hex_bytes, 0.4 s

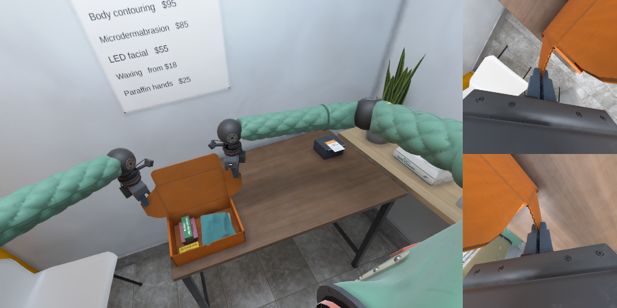R -54 625 625, 0 100 0, 20 0 98, 3. L -400 625 515, 0 100 0, 72 0 -70, 3. Base. Camera 856, -7 64 77, 99 12 0

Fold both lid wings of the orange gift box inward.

809793800818804A15F788088757F37FF7F95E4F64800800800
